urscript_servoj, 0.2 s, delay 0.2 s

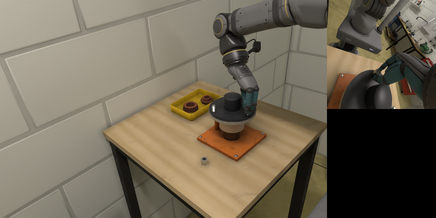R joints -28 27 -37 88 29 106 -159, 397 43 129, -1 0 -100, -84 54 1, 7, tips 13 26 105, 13 54 106, 6 37 62. Torso joints 448. Base. Camera 67 562 504, 69 -52 -51, -65 -75 -12
servoj([-0.4822, 0.4708, -0.6400, 1.5390, 0.5140, 1.8429, -2.7826])
rq_move(233)
set_thumb([0.013, 0.026, 0.105])
set_index([0.013, 0.054, 0.106])
set_middle([0.006, 0.037, 0.062])
set_torso([0.448])
set_base([0.000, 0.000, 0.0000])

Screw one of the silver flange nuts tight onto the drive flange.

servoj([-0.5212, 0.2050, -0.7615, 1.8715, 0.7492, 1.4415, -2.1385])
rq_move(255)
set_thumb([0.014, 0.043, 0.098])
set_index([0.016, 0.036, 0.100])
set_middle([0.006, 0.037, 0.058])
set_base([0.000, 0.000, 0.0002])
